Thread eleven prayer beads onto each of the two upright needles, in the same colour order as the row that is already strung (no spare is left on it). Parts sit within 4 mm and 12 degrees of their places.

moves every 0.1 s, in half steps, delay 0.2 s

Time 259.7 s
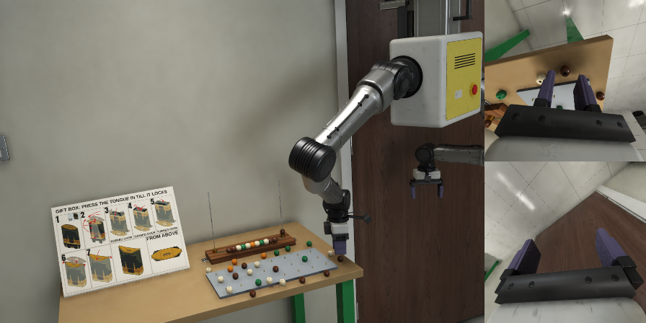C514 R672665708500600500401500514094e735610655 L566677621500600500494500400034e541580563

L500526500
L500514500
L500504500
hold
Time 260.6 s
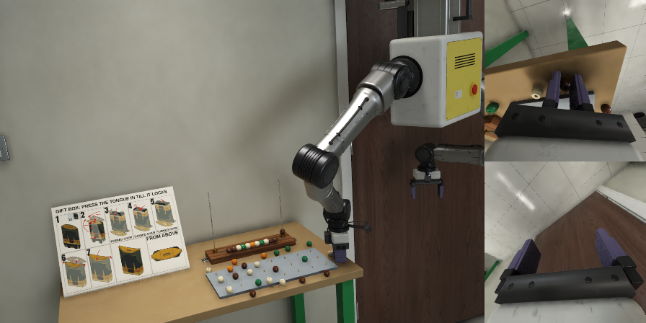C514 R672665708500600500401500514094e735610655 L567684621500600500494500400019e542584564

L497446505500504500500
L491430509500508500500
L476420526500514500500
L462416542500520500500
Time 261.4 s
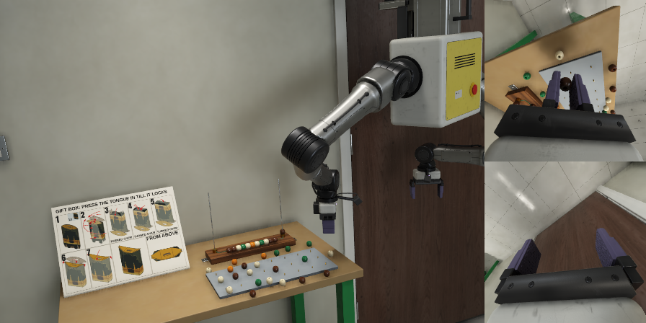C514 R672665708500600500401500514094e735610656 L557656631500600500476500403019e534570563

L454418556500522500500
L452420554500522500500
L452422554500522500500
L452422556500524500500
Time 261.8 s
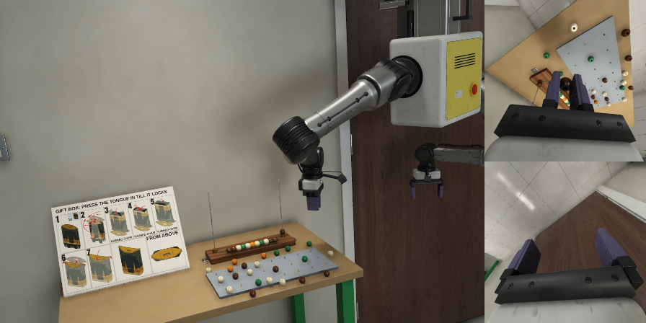C514 R672665708500600500401500514094e735610655 L547639642500600500460500408019e529564567

L450422558500524500500
L448424558500522500500
L447430563500522500500
L445438563500522500500
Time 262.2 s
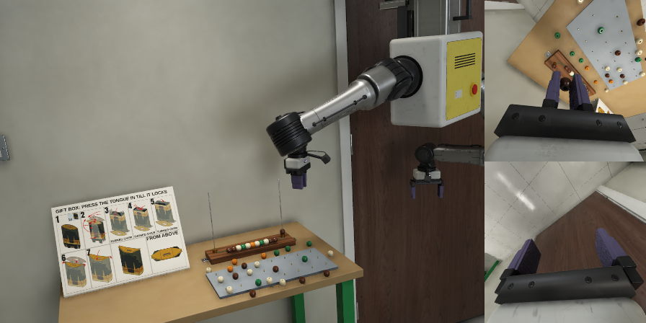C514 R672665708500600500401500514094e735610655 L535620656500600500444500417019e525561574

L445460563500516500500
L448486558500510500500
L464510542
L481520523
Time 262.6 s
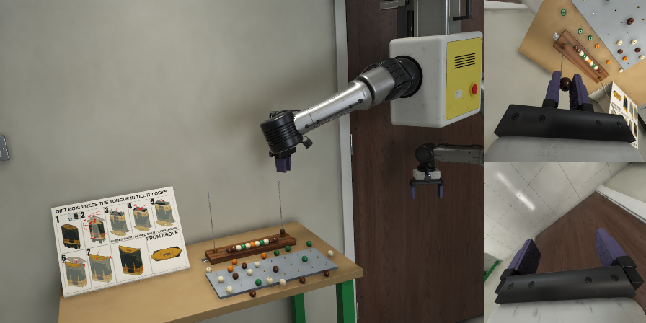C514 R672665708500600500401500514094e735610655 L525613667500600500435500424019e521563585

L493518507
hold
hold
hold
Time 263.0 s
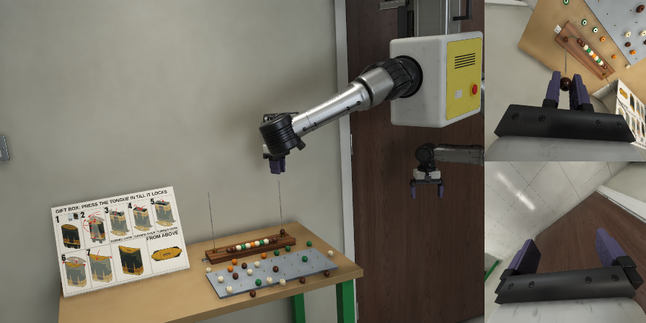C514 R672665708500600500401500514094e735610656 L522616670500600500435500424019e521565588

L500512500
L500524498
L500528498
L500524500e500502502
L500524500
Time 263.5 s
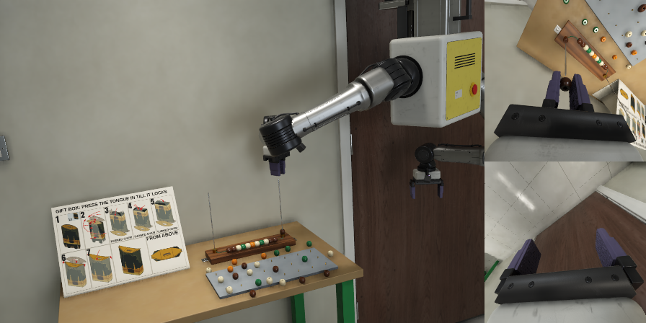C514 R672665708500600500401500514094e735610656 L522620670500600500435500424019e522566588

L500528500
L500532500
L500530500
L500518500
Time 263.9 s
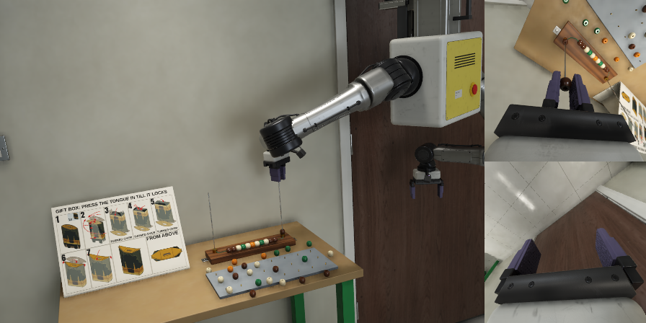C514 R672665708500600500401500514094e735610656 L522625670500600500435500424019e522567589

L500508500
hold
L500500500
L500500500500500500508
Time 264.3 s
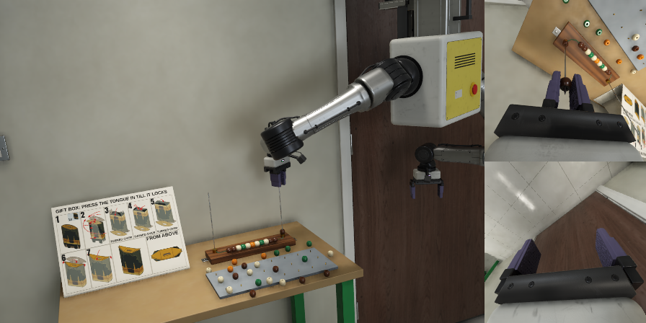C514 R672665708500600500401500514094e735610656 L522628670500600500435500424019e523568589

hold
hold
hold
L502498498500500500507
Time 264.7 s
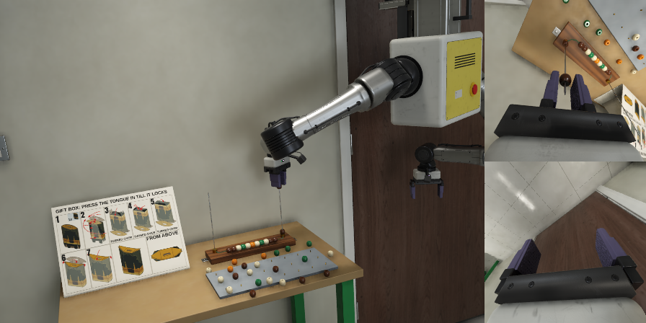C514 R672665708500600500401500514094e735610656 L522628670500600500435500424027e523568589

L511498490
L523498478
L543498463500496500500
L555502451500488500500
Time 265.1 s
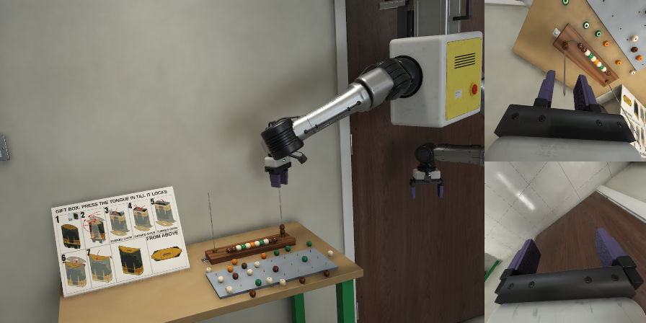C514 R672665708500600500401500514094e735610656 L525628667500600500435500424034e523568587

L560524444500476500500
L556546445500468500500
L555560447500464500500
L553562449500462498500
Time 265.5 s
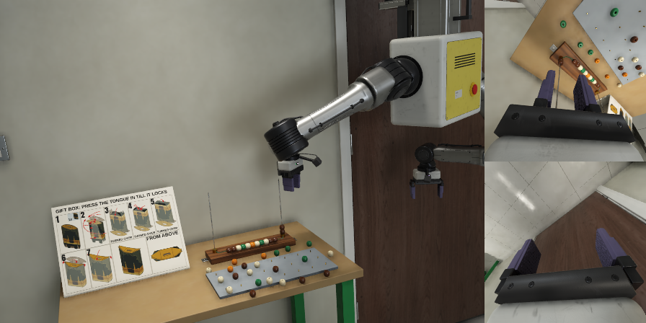C514 R672665708500600500401500514094e735610656 L538634656500600500450500413034e526568578

L551564450500462498500
L547566450500462500500
L547568450500462500500
L547570452500462500500e519520481
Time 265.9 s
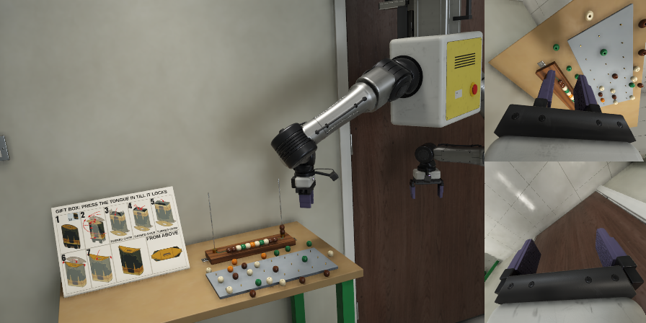C514 R672665708500600500401500514094e735610656 L547646646500600500473500404034e531572571

L548572454500462500500
L544572457500462500500
R500500500 L538572460500464500500
L531568467500468500500
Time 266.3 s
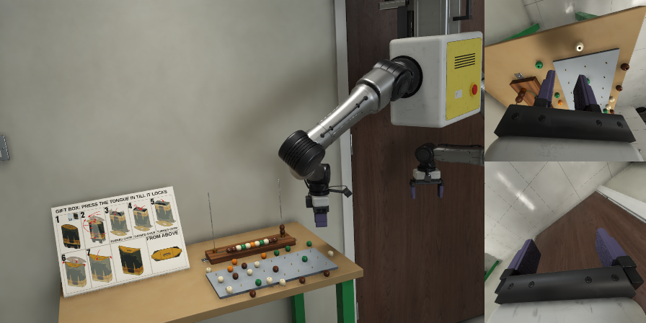C514 R672665708500600500401500514094e735610656 L558663636500600500504500400034e536577568

L521554479500480500500
L511538490
L504520497
hold
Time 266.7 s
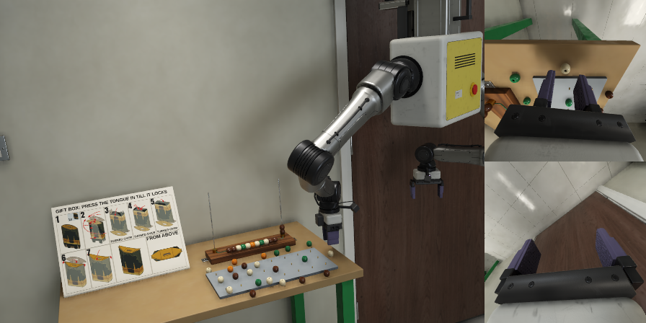C514 R672665708500600500401500514094e735610656 L562673632500600500517500401034e540583567

L498500500
L498500500
L498502500
L500510500
L500520500
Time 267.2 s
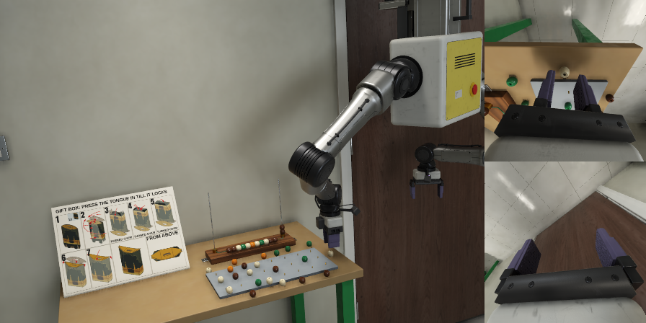C514 R672665708500600500401500514094e735610656 L562674632500600500516500401034e540583567

L498532500
L498540502500500500482
L498538500
L500528500
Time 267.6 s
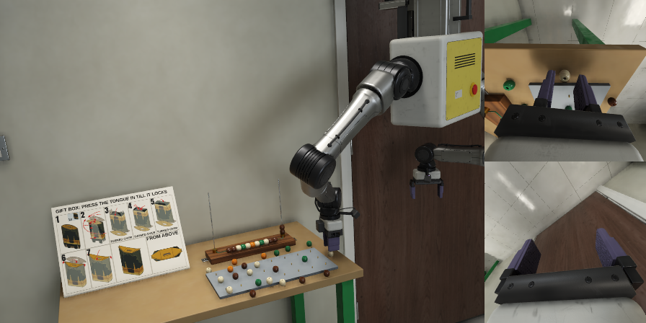C514 R672665708500600500401500514094e735610656 L561679632500600500516500401034e542587568

L500514498
hold
hold
hold
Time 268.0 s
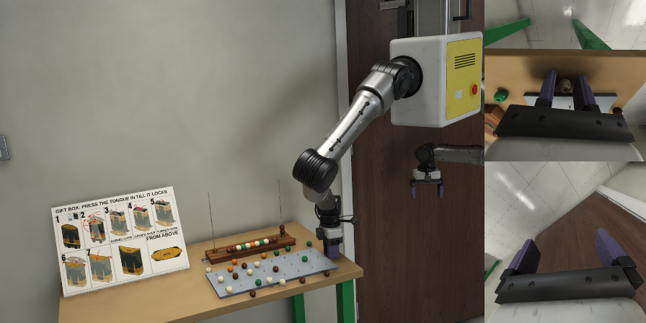C514 R672665708500600500401500514094e735610656 L561684632500600500516500401023e543589569

hold
L500498500500500500496
L500484500
L498468502e485478496
L495444505500506500500
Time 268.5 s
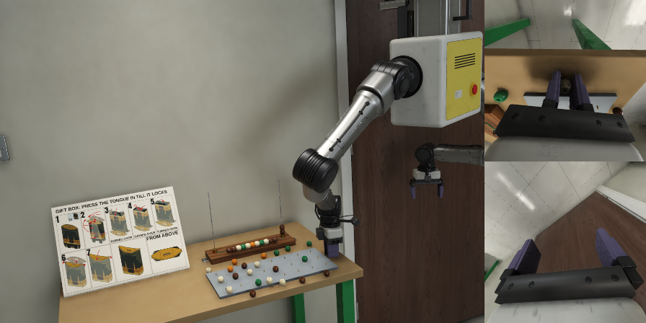C514 R672665708500600500401500514094e735610656 L562683632500600500516500401019e543588569

L489426510500514500500
L479412519500522500500
L466406531500530500500
L458404541500534498500
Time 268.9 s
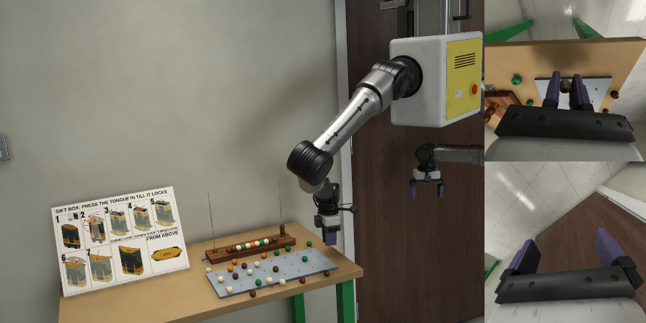C514 R672666707500600500401500514094e735610656 L559669634500600500507500400019e538580567

L456406543500534498500
L456406543500536500500
L458406543500536500500
L456406545498534500500
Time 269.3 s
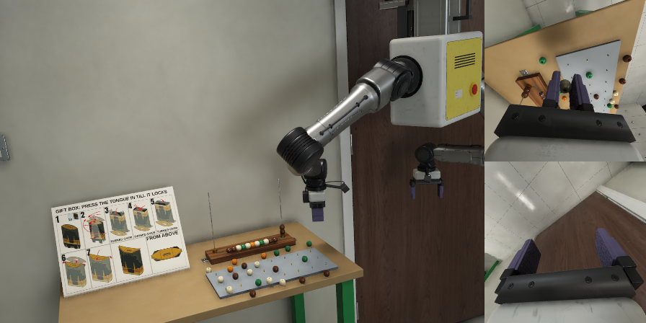C514 R672665708500600500401500514094e735610656 L550649642500600501482501402019e532571569

L454408545498534500500
L453410548500534500500e476470528
L451412550500534500500e476474530
L447418553500534500500e477478536
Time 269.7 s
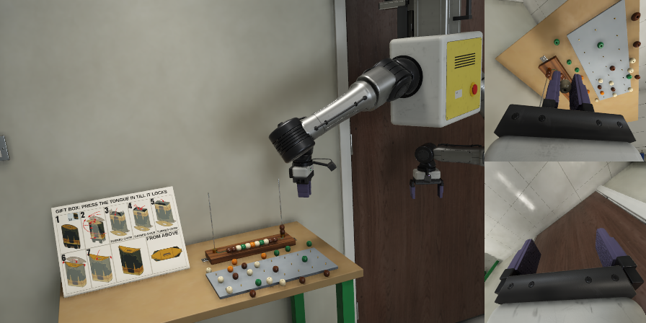C514 R672665708500600500401500514094e735610656 L539626653500600500455500411019e527564573

L446426555500534500500
L442452557500526500500
L444480555500518500500
L460506541
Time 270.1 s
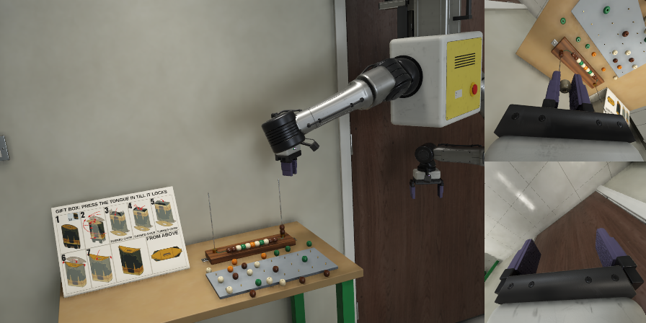C514 R672665708500600500401500514094e735610656 L529614663500600500438500422019e522561582

L477520524
L491518507500500502500
L498508502
hold
